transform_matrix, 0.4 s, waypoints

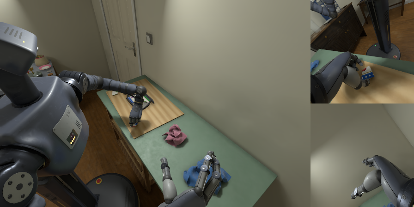R 498 -191 1255, 23 97 -5, 89 -19 41, 96, tips 15 -12 123, 21 106 124, 4 106 125, -13 107 122, -28 104 102. L 285 332 837, -15 4 -99, 27 96 -1, 32, tips 15 -14 124, 15 -79 126, 6 -43 75, -10 -40 66, -21 -39 59. Camera 425 -370 1594, 2 76 -65, 100 -5 -3
right matrix: -0.389 0.892 0.228 0.498 0.134 -0.190 0.973 -0.191 0.911 0.409 -0.045 1.255; gripper: 0.096; thumb: 0.015 -0.012 0.123; index: 0.021 0.106 0.124; middle: 0.004 0.106 0.125; ring: -0.013 0.107 0.122; little: -0.028 0.104 0.102
left matrix: -0.952 0.267 -0.148 0.285 0.264 0.964 0.035 0.332 0.152 -0.005 -0.988 0.837; gripper: 0.032; thumb: 0.015 -0.014 0.124; index: 0.015 -0.079 0.126; middle: 0.006 -0.043 0.075; ring: -0.010 -0.040 0.066; little: -0.021 -0.039 0.059

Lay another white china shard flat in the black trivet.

right matrix: -0.389 0.892 0.230 0.498 0.134 -0.192 0.972 -0.191 0.911 0.409 -0.045 1.255
left matrix: -0.951 0.267 -0.156 0.285 0.264 0.964 0.039 0.332 0.161 -0.005 -0.987 0.821; thumb: 0.015 -0.015 0.124; ring: -0.011 -0.040 0.066
